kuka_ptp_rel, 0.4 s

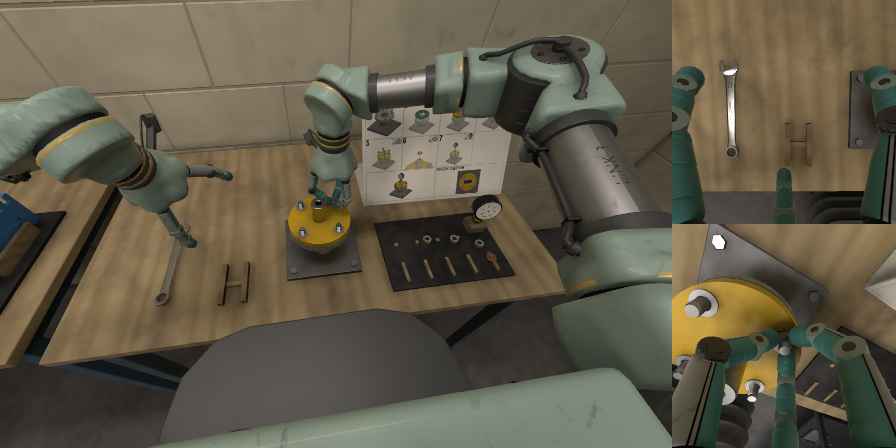R joints 100 20 -105 92 -109 93 -46, 516 -65 948, 0 0 -100, -3 -100 0, 13, tips 0 -14 145, 14 6 146, -10 9 145. L joints 108 51 -100 132 -138 97 -7, 478 216 1029, 48 0 -88, 43 -87 23, 142, tips 0 82 147, 71 -41 147, -71 -41 147. Torso joints 362. Base. Head -8 52. Camera 102 -9 1390, 61 -9 -79, -14 -99 0

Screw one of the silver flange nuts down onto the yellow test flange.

R: PTP_REL {A1 -0.27, A2 0.12, A3 0.45, A4 0.18, A5 -0.56, A6 0.38, A7 5.75}
R: GRIP(19.6)
R: SET_index({index_x 0.1, index_y 0.9, index_z 0.9})
L: GRIP(141.7)
